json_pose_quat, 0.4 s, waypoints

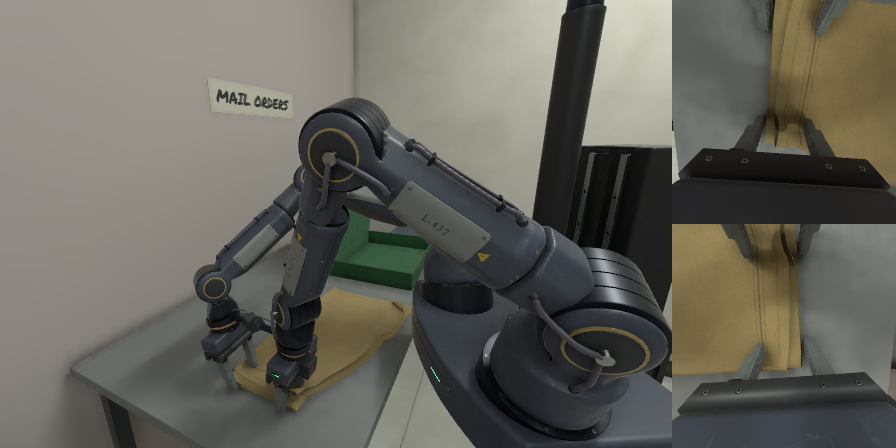R 560 -88 17, -19 4 -98, 48 88 -6, 57. L 446 -25 18, 12 -16 -98, -48 -87 9, 57. Base. Camera 363 504 520, -3 -96 -27, -100 4 -2
{"right": {"position": [0.560, -0.088, 0.017], "rotation": [0.099, -0.248, -0.964, 0.005], "gripper": 0.057}, "left": {"position": [0.446, -0.025, 0.018], "rotation": [0.065, 0.964, -0.244, 0.080], "gripper": 0.057}, "base": [0.000, 0.000, 0.000]}

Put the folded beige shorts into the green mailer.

{"right": {"position": [0.559, -0.088, 0.014], "rotation": [0.100, -0.248, -0.964, 0.005]}, "left": {"position": [0.447, -0.025, 0.014]}}
